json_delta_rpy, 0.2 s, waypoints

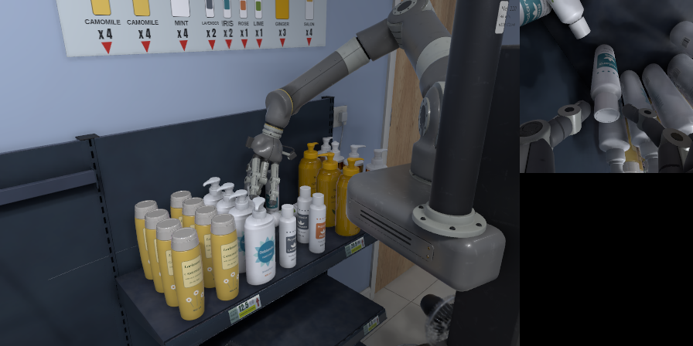R 610 169 178, 2 40 -92, -99 16 5, 43, tips 0 -34 176, 30 124 157, 0 33 178, -30 123 158. Base. Camera -368 568 601, 86 -38 -33, -41 -91 -3

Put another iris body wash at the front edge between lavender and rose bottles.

{"arm": {"position": {"x": -0.5, "y": -4.5, "z": 9.4}, "rotation": {"roll": 0.2, "pitch": -0.2, "yaw": -0.2}, "thumb": {"thumb_x": 0.0, "thumb_y": -0.2, "thumb_z": -0.1}, "index": {"index_x": 0.0, "index_y": 0.3, "index_z": -0.3}, "middle": {"middle_x": 0.0, "middle_y": 0.1, "middle_z": -0.1}, "ring": {"ring_x": 0.0, "ring_y": 2.6, "ring_z": -1.9}}}
